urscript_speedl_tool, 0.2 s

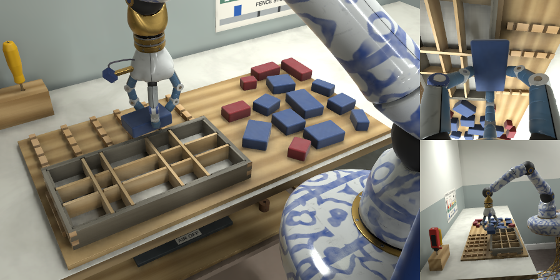R -113 519 787, 0 100 0, -8 0 100, 55, tips 0 -38 146, 33 19 146, -26 15 145. Base. Camera 1427, 0 60 80, 100 0 0

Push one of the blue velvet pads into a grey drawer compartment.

speedl(in_tool([0.102, -0.169, 0.022, 0.01, -0.01, 0.27]), a=5)
rq_move(183)
set_thumb([0.000, 0.000, 0.000])
set_index([0.000, 0.000, 0.000])
set_middle([0.000, 0.000, 0.000])
set_base([0.000, 0.000, 0.00])
